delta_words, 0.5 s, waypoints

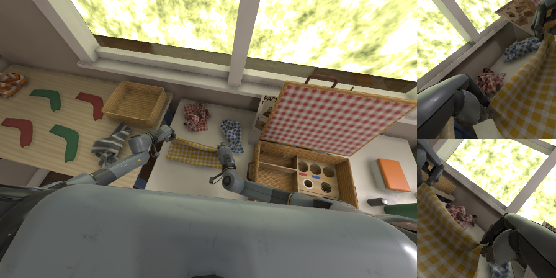R 65 777 328, -6 82 57, -9 -57 82, 0, tips 17 43 121, 24 57 124, 6 55 123, -14 43 57. L -202 778 408, 19 96 23, -60 29 -75, 0, tips 17 -39 124, 24 -52 125, 6 -44 122, -14 -43 56. Base. Head 6 63. Camera 1600, 0 89 46, 100 0 0

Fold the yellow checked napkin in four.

R left 2 up 4 away 2 tipnear 12 cw 11t501512495i499493497m500495498r500499500 L down 2 away 3 tipaway 0t503477491i499514494m500506496r500501501 B500500500 E496499
